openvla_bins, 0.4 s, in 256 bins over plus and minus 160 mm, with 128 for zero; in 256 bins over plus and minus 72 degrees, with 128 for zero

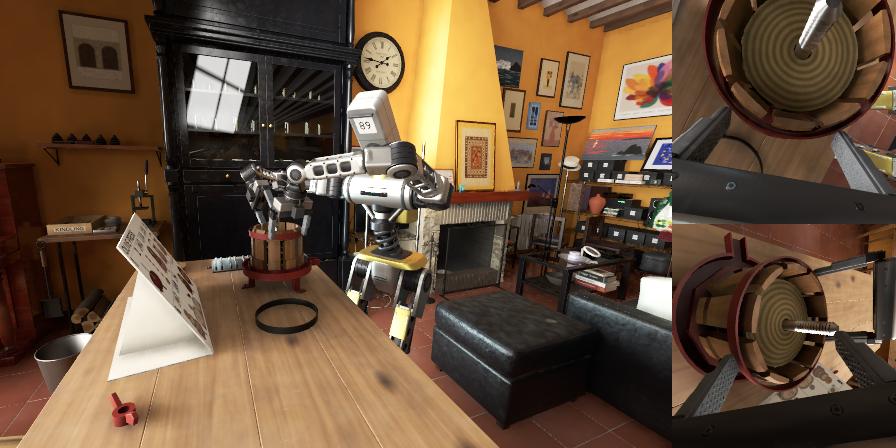R -241 -31 1103, 42 79 -45, 41 -61 -68, 102. L -152 30 991, -21 87 45, 80 -11 59, 106. Base. Camera 425, 2 -98 -20

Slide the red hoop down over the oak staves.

129 129 128 128 128 128 232 129 130 129 128 128 128 241 128 128 128
